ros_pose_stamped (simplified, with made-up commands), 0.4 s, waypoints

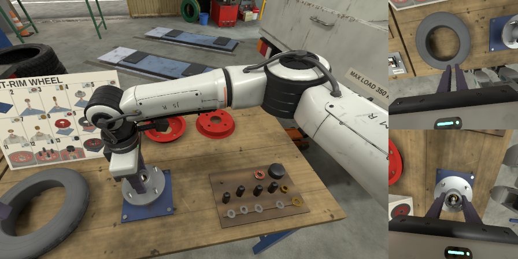R 404 94 915, 0 0 -100, -100 0 0, 50. L 331 359 998, 0 0 -100, 0 -100 0, 12. Base. Camera 149 -13 1363, 68 -11 -72, -16 -99 0
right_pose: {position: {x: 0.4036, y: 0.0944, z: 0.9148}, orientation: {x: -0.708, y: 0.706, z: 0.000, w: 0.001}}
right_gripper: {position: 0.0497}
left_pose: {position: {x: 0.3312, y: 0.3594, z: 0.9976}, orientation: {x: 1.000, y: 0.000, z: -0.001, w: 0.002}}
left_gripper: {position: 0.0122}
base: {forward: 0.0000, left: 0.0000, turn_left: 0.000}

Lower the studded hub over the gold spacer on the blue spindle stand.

right_pose: {position: {x: 0.4037, y: 0.0945, z: 0.9086}, orientation: {x: -0.709, y: 0.706, z: 0.000, w: 0.001}}
right_gripper: {position: 0.0378}
left_pose: {position: {x: 0.3310, y: 0.3593, z: 0.9977}, orientation: {x: 1.000, y: 0.000, z: -0.001, w: 0.001}}
